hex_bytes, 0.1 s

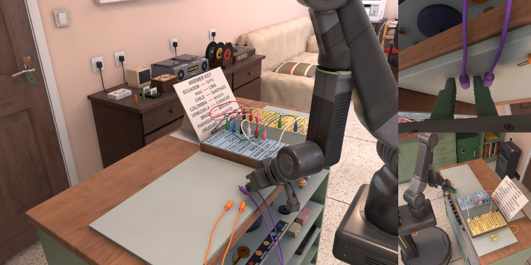R 131 533 777, -32 71 63, -89 0 -46, 22. Base. Camera 562, -2 43 90, 100 4 0

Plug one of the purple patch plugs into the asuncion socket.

800800800800800800FFF800800800
